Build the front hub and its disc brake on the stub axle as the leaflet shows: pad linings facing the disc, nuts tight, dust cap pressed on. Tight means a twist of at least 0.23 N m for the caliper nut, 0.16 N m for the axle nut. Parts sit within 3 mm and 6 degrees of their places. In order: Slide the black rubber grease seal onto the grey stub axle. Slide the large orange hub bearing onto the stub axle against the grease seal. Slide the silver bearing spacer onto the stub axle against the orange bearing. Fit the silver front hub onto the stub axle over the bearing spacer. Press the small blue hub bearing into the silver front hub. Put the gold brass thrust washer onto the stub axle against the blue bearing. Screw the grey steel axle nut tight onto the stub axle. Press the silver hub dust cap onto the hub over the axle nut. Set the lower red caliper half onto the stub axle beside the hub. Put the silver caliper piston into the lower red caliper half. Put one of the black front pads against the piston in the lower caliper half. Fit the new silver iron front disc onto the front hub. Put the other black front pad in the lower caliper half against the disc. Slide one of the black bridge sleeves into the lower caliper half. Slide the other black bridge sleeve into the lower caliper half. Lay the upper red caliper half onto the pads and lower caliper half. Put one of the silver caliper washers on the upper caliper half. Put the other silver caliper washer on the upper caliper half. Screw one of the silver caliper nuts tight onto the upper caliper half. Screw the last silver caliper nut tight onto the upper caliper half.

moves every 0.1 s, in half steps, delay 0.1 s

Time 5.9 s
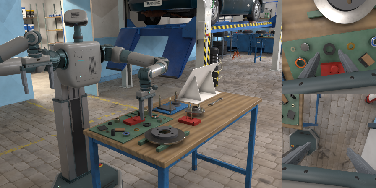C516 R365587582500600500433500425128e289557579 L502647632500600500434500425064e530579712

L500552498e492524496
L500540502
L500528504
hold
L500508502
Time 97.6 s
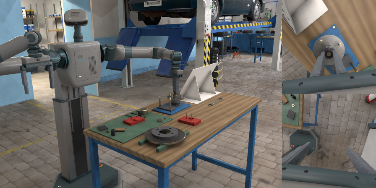C516 R365587582500600500434500425128e288556579 L558633724500600500527500404026e528568804

L498500500502652500500
L498500500502652500500
L498500500500654500500e502496496
L498500500500654500500
L498500500500654500500
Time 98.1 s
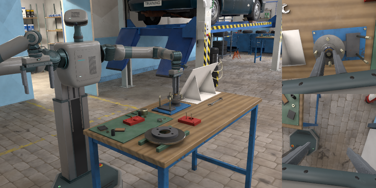C516 R365587582500600500434500425128e288556579 L558633724500600500431500428026e528568804

L498500500500652498500
L498500500500652498500
L496500498500652498500
L496500498500654498500e502496496
L496500498500654498500
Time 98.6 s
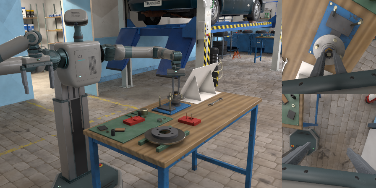C516 R365587582500600500433500425128e288556579 L558633724500600500403500523026e528567804

L496500498500654500500
L496498498500654500500
L496498500500654500500
L494498500500654500500
L494498500500652500500e502498496
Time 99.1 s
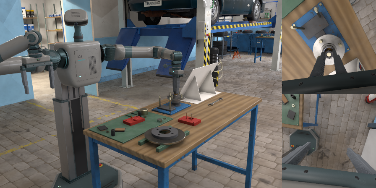C516 R365587582500600500433500425128e288556579 L558634724500600500471500596026e528567804

L494498500500652500500
L494500500500652500500
L494500500500648500500
L496500500500612500500
L496498502500566500500
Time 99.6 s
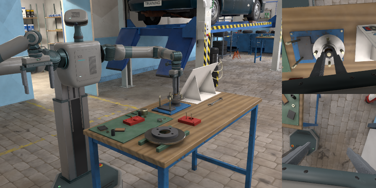C516 R365587582500600500433500425128e288556579 L558634724500600500567500574026e528567804

hold
hold
L496498502
hold
L496498502500498500515
